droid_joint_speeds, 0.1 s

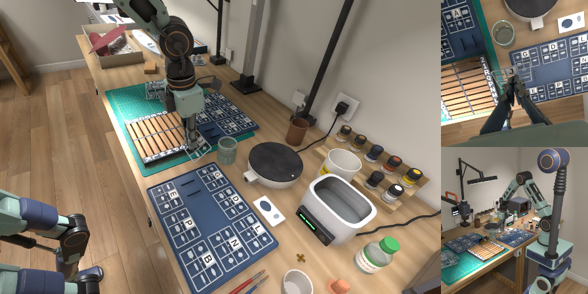R joints 2 38 -8 101 9 37 -16, 554 -79 918, 9 -1 -100, 1 -100 1, 3. Torso joints 398. Base. Camera 358 -509 1338, 42 60 -68, 85 -52 6

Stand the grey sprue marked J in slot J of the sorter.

[-0.37, -0.34, 0.11, 0.65, 0.13, -1.04, 0.28, 1.00, 0.000, 0.000, 0.000, 0.00]
